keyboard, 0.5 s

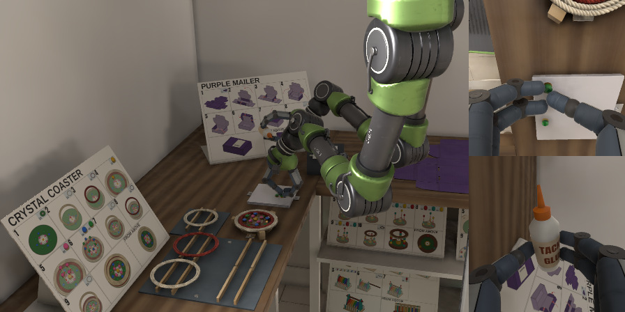R 75 614 1727, -98 21 1, -21 -98 -4, 26, tips 0 -22 146, 12 21 146, -12 21 146. L 106 728 1472, 0 100 0, -91 0 41, 0, tips 0 8 130, 12 -11 132, -12 -6 130. Base. Camera 1546, -2 38 93, 100 5 0

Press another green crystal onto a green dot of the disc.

R> x15 L> a60 r3 s80
